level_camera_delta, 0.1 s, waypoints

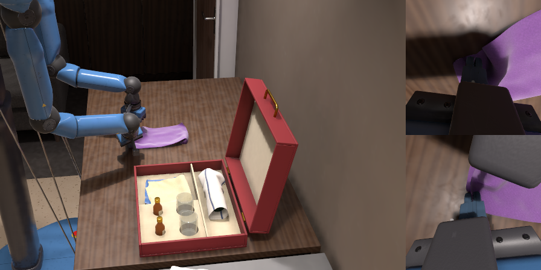R -284 1146 1758, -13 79 60, 86 -21 47, 2. L -276 1158 1861, -1 100 1, 93 2 -36, 1. Base. Camera 1172, 1 53 85, 100 -1 0

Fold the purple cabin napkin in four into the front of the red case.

R500500500500500500498 L500502501501500503499 B501500500
